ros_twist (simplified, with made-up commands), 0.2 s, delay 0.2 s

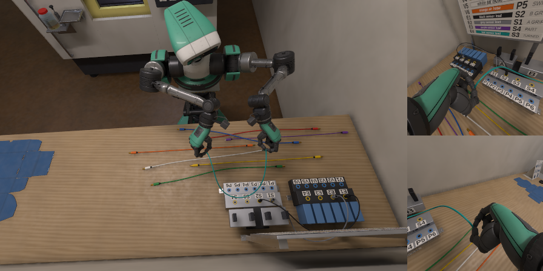R 641 29 215, 30 21 -93, 57 -82 0, 0, tips 17 39 107, 20 52 109, 6 46 63, -10 43 55, -22 43 50. L 638 282 219, 31 -22 -93, -56 -83 1, 0, tips 17 -45 106, 18 -58 108, 6 -45 63, -10 -43 56, -22 -42 51. Base. Camera 946 47 1003, -45 -2 -89, 4 100 -5

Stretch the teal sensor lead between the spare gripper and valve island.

right_twist: {linear: {x: 0.000, y: 0.000, z: 0.000}, angular: {x: 0.00, y: 0.00, z: 0.00}}
right_gripper: {position: 0.000}
right_thumb: {thumb_x: 0.000, thumb_y: 0.000, thumb_z: 0.000}
right_index: {index_x: 0.000, index_y: 0.000, index_z: 0.000}
right_middle: {middle_x: 0.000, middle_y: 0.000, middle_z: 0.000}
right_ring: {ring_x: 0.000, ring_y: 0.000, ring_z: 0.000}
right_little: {little_x: 0.000, little_y: 0.000, little_z: 0.000}
left_twist: {linear: {x: 0.000, y: 0.000, z: 0.000}, angular: {x: 0.00, y: 0.00, z: 0.00}}
left_gripper: {position: 0.000}
left_thumb: {thumb_x: 0.000, thumb_y: 0.000, thumb_z: 0.000}
left_index: {index_x: 0.000, index_y: 0.000, index_z: 0.000}
left_middle: {middle_x: 0.000, middle_y: 0.000, middle_z: 0.000}
left_ring: {ring_x: 0.000, ring_y: 0.000, ring_z: 0.000}
left_little: {little_x: 0.000, little_y: 0.000, little_z: 0.000}
cmd_vel: {linear: {x: 0.023, y: 0.247}, angular: {z: 0.01}}
